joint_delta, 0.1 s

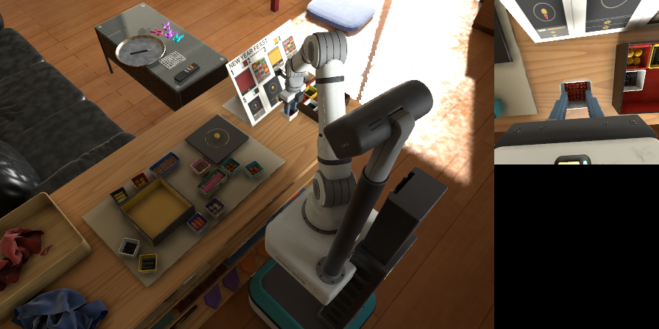R joints 35 34 109 1 37 -37, 478 -291 118, 1 0 -100, 3 -100 0, 34. Torso joints 494. Base. Camera -212 643 1308, 42 -41 -81, -70 -71 0

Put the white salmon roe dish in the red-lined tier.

R549535430492536462504
